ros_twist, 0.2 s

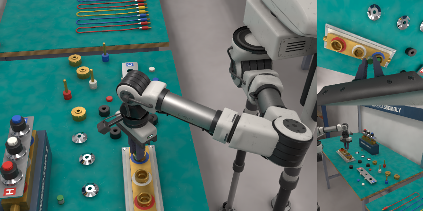R 617 151 109, 0 -1 -100, 44 -90 1, 17. Base. Camera 747 893 959, -18 -72 -67, -97 25 0

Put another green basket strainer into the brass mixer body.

twist: {linear: {x: -0.004, y: 0.130, z: -0.021}, angular: {x: 0.00, y: 0.00, z: 0.00}}
gripper: {position: 0.015}
cmd_vel: {linear: {x: 0.000, y: 0.000}, angular: {z: 0.00}}
